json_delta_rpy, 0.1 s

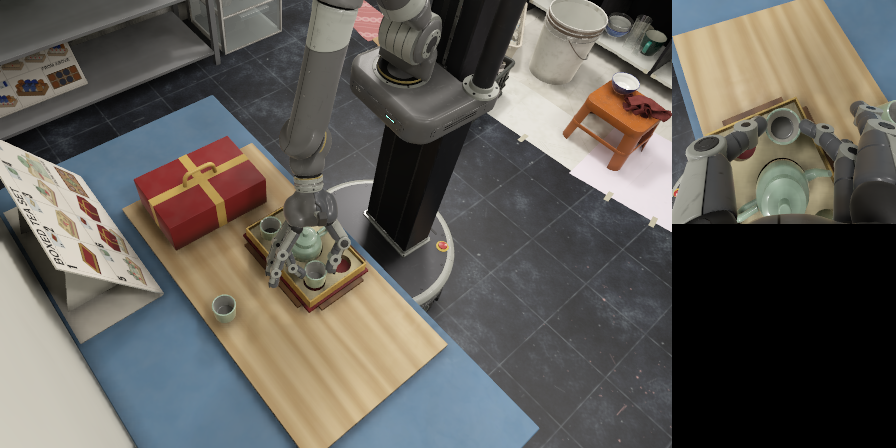R 509 274 911, 25 53 -81, 92 -40 2, 42, tips 0 -35 175, 30 95 176, 0 31 177, -30 94 176. Camera 890 738 1909, -40 -43 -81, -80 59 8

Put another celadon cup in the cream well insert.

{"arm": {"position": {"x": -0.1, "y": 0.1, "z": -5.8}, "grip": 0.18}}
